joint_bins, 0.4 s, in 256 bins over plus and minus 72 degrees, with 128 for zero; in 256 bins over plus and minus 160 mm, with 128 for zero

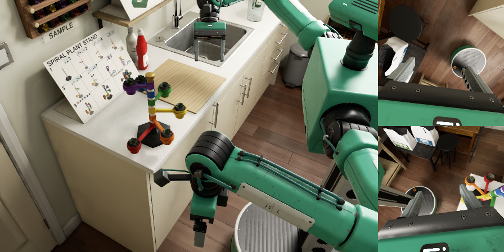R joints 116 45 -97 106 -39 63 -47, 508 -61 372, -14 68 -72, 98 20 0, 80. L joints 6 107 9 104 111 -100 17, 436 547 335, 0 0 -100, 0 -100 0, 110. Torso joints 701. Base. Camera 415 933 979, 11 -72 -69, -98 -18 3

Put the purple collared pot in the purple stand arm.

done
